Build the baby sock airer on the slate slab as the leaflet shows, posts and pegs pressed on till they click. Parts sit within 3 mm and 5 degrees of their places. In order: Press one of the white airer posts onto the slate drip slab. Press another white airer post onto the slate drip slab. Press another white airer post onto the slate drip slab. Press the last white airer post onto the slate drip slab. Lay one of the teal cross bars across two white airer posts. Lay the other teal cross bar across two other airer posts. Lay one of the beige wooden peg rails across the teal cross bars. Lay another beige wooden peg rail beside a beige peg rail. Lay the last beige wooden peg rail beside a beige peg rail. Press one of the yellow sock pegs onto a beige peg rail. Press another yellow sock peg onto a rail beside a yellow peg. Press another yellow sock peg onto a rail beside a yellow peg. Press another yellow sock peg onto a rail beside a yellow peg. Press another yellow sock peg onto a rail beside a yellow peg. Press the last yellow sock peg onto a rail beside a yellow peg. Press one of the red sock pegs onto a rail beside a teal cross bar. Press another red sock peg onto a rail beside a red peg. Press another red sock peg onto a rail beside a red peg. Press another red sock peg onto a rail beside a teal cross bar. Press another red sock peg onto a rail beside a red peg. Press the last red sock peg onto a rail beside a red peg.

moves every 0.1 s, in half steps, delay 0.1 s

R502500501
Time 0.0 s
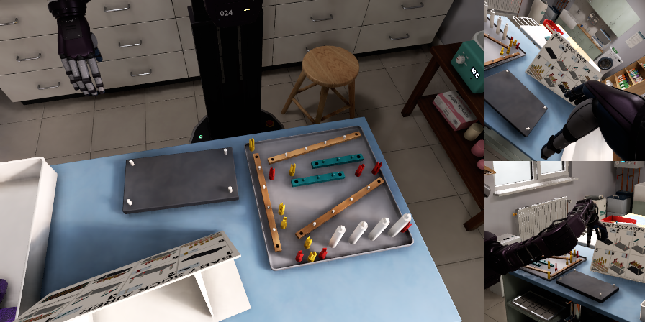C558 R419626384500600500521500402081t513490603i518589604m503590605r489590602l476588586e381591465

hold
Ri501500500r500491501l500498501
Rm501500500r500464495l502480506
Ri502500500m502500500r502447472l505455497
Rr502458456l506449473
Rr502482464l503469461
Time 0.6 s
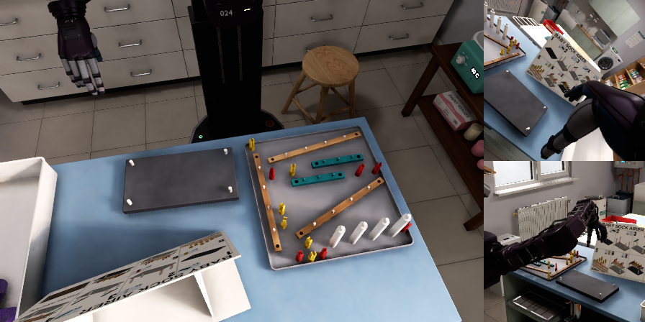C558 R419626384500600500521500402081t513490603i519589604m505590605r490542585l480552589e381591465

Rl501491472
Rl500501487
Rr500500496l501501495
Rl501500497 B502503500
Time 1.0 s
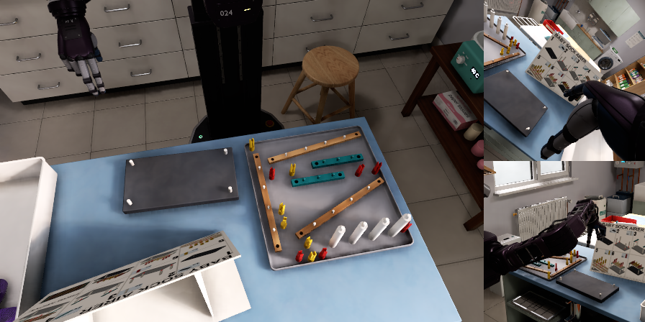C558 R419626384500600500521500402081t513489603i520589604m505590605r491533559l482533552e381591465

Rr500500498 B508511499
Rr500500499 B517522497
B525533495
B531542494
